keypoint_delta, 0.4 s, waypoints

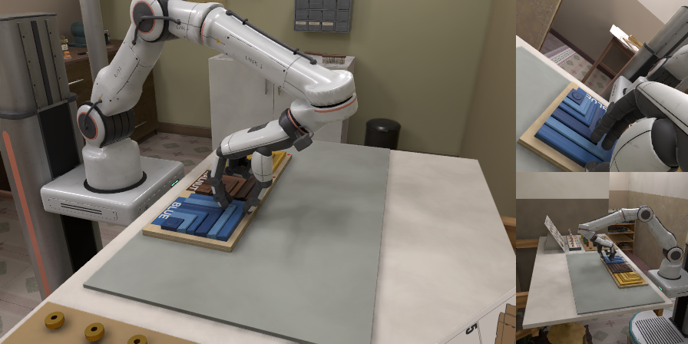R -42 416 750, -16 99 5, -94 -16 30, 27, tips 21 42 177, 34 90 178, 9 90 178, -14 57 94, -30 55 85. Base. Camera 472, 0 42 91, 100 0 0

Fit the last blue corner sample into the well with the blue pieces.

R501461500511502497488498504t500492500i500509500m500509500r500500500l500500500
